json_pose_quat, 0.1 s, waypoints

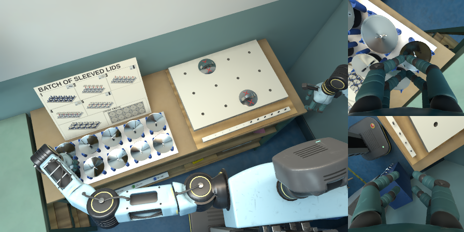R 398 -299 1006, 0 0 -100, 94 -35 0, 25, tips 18 -21 131, 19 21 131, -19 21 132, -19 -21 131. L 247 728 918, 0 -2 -100, -70 71 -2, 0, tips 19 7 131, 19 -9 131, -19 -5 130, -19 6 130. Base. Camera 0 321 2057, 35 -4 -93, -10 -99 0
{"right": {"position": [0.398, -0.299, 1.006], "rotation": [0.000, -0.823, -0.568, 0.000], "gripper": 0.025, "thumb": [0.018, -0.021, 0.131], "index": [0.019, 0.021, 0.131], "middle": [-0.019, 0.021, 0.132], "ring": [-0.019, -0.021, 0.131]}, "left": {"position": [0.247, 0.728, 0.918], "rotation": [0.004, 0.378, -0.926, 0.012], "gripper": 0.000, "thumb": [0.019, 0.007, 0.131], "index": [0.019, -0.009, 0.131], "middle": [-0.019, -0.005, 0.130], "ring": [-0.019, 0.006, 0.130]}, "base": [0.000, 0.000, 0.000]}

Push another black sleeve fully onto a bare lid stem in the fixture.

{"right": {"rotation": [0.006, -0.822, -0.570, -0.002], "gripper": 0.026, "thumb": [0.019, -0.021, 0.131]}, "left": {"position": [0.239, 0.758, 0.910], "rotation": [-0.001, 0.379, -0.926, -0.003], "thumb": [0.019, -0.005, 0.125], "index": [0.019, 0.011, 0.121], "middle": [-0.019, 0.011, 0.121], "ring": [-0.019, -0.010, 0.121]}, "base": [0.000, 0.000, -0.001]}
